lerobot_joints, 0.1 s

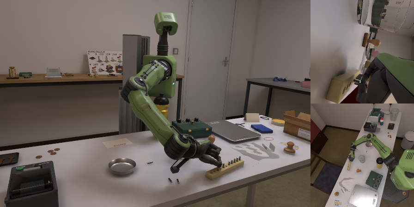R joints -32 84 67 67 -10, 436 -515 785, 89 13 -43, -12 99 3, 0, tips 18 37 106, 19 54 108, 6 44 67, -10 41 60. Torso joints 527. Base. Camera 403 -1352 1196, -27 93 -24, 96 28 4
{"j1.pos": -32.4, "j2.pos": 84.2, "j3.pos": 67.5, "j4.pos": 67.0, "j5.pos": -9.9, "grip.pos": 0, "thumb_x.pos": 17.8, "thumb_y.pos": 37.2, "thumb_z.pos": 106.1, "index_x.pos": 18.8, "index_y.pos": 53.7, "index_z.pos": 107.9, "middle_x.pos": 6.3, "middle_y.pos": 44.0, "middle_z.pos": 67.1, "ring_x.pos": -10.1, "ring_y.pos": 41.2, "ring_z.pos": 59.6, "t1.pos": 526.6, "forward.pos": 0.0, "left.pos": 0.0, "turn_left.pos": 0.0}

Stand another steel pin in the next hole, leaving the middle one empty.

{"j1.pos": -32.5, "j2.pos": 83.5, "j3.pos": 68.2, "j4.pos": 64.9, "j5.pos": -9.5, "grip.pos": 0, "thumb_x.pos": 17.8, "thumb_y.pos": 39.7, "thumb_z.pos": 104.6, "index_x.pos": 19.6, "index_y.pos": 50.5, "index_z.pos": 105.9, "middle_x.pos": 6.2, "middle_y.pos": 44.2, "middle_z.pos": 67.0, "ring_x.pos": -10.2, "ring_y.pos": 41.2, "ring_z.pos": 59.7, "t1.pos": 526.6, "forward.pos": 0.1, "left.pos": 0.0, "turn_left.pos": 0.0}
